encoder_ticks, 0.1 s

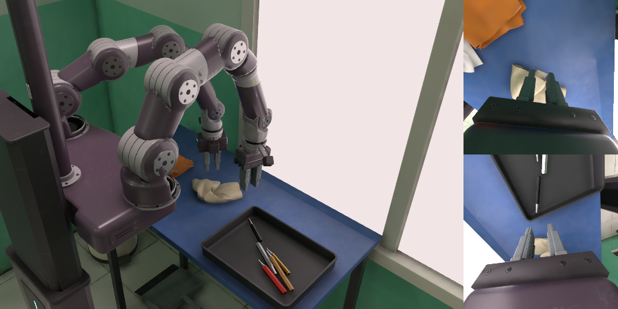R joints -1 30 34 94 1 27 -78, 411 -185 148, -10 1 -100, -97 20 9, 29. L joints -19 63 10 83 0 25 -105, 478 42 61, -2 1 -100, 82 -57 -2, 24. Torso joints 811. Base. Camera -444 -913 1041, 60 56 -58, 69 -72 1
2042,2388,2438,3117,2056,2358,1155,29,1827,2766,2160,2994,2046,2329,851,24,811,0,0,2048

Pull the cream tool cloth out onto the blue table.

2049,2395,2433,3110,2046,2369,1098,29,1817,2788,2158,2969,2044,2323,784,24,811,0,0,2048
